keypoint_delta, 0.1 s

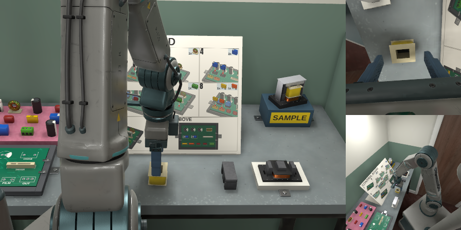R -16 612 759, 1 100 0, 4 0 100, 76. Camera 672, 2 54 84, 100 -3 0

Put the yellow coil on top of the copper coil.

R502509499
